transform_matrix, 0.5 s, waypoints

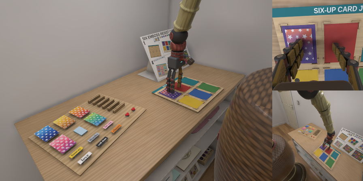R 541 -302 36, 0 1 -100, -5 -100 -1, 70. Base. Camera 119 435 489, 61 -62 -49, -73 -68 -5
matrix: 0.999 -0.047 -0.001 0.541 -0.047 -0.999 0.006 -0.302 -0.002 -0.006 -1.000 0.036; gripper: 0.070
base: 0.000 0.000 0.000

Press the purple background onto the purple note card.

matrix: 0.999 -0.046 -0.001 0.541 -0.046 -0.999 0.000 -0.300 -0.001 0.000 -1.000 0.027
